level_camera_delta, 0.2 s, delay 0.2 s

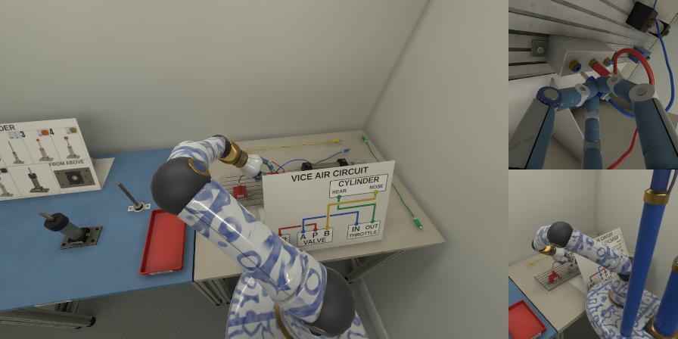R 68 624 483, 73 69 3, 69 -73 -2, 1, tips 0 -3 144, 11 4 145, -11 4 146. Base. Head -8 50. Camera 735, 0 77 64, 100 0 0

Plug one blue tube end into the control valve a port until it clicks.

R498502501500500500499t500506496i487494492m514494492 B500500500 E500500
